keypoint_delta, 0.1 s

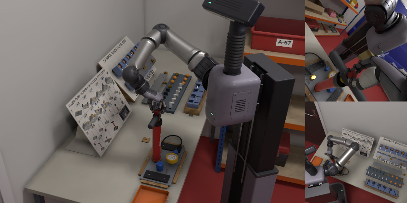R 20 838 1263, 5 100 -1, 99 -5 -15, 14, tips 12 25 104, 20 52 105, 5 52 105, -9 36 47. Base. Camera 1126, 0 53 85, 100 0 0

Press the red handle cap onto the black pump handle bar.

R500501500495500501504500499t500498500i500503500m500503500r500500500 B500500500
